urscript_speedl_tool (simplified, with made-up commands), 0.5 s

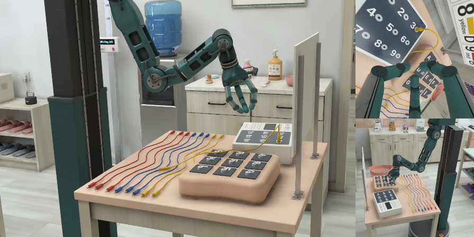R 218 362 1555, 28 87 -41, -12 -39 -91, 22, tips 0 -19 152, 17 10 152, -17 10 153. Base. Camera 552, -1 24 97, 100 4 0

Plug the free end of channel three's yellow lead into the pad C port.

speedl(in_tool([-0.279, 0.040, 0.039, 0.36, 0.01, 0.29]), a=5)
rq_move(220)
set_thumb([0.000, 0.000, 0.000])
set_index([0.000, 0.000, 0.000])
set_middle([0.000, 0.000, 0.000])
set_base([0.000, 0.000, 0.002])
